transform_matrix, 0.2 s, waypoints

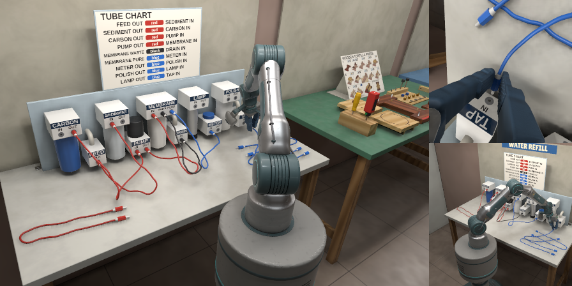R 677 -275 47, 24 -26 -93, -25 91 -32, 12. Base. Camera -648 506 796, 80 -35 -49, -37 -93 6
matrix: -0.938 -0.245 0.244 0.677 -0.308 0.915 -0.262 -0.275 -0.159 -0.321 -0.934 0.047; gripper: 0.012
base: 0.000 0.000 0.000

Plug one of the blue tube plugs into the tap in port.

matrix: -0.940 -0.250 0.232 0.690 -0.308 0.914 -0.263 -0.273 -0.147 -0.319 -0.936 0.047; gripper: 0.008
